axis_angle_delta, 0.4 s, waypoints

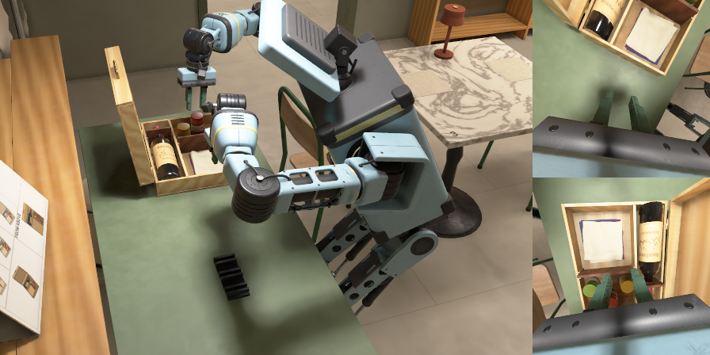R 487 -295 209, 9 16 -98, 94 30 14, 34. L 431 -25 200, 11 -27 -96, -93 -38 0, 29. Base. Camera 546 1307 1192, -14 -77 -62, -99 16 3

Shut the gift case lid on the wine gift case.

right position: 0.1 -0.2 0.5; rotation: 0.09 -0.84 0.54 1.6; gripper: 3.7
left position: -0.8 2.0 0.2; rotation: 0.56 0.25 0.79 1.5; gripper: 3.2
base: 0.0 0.0 0.0
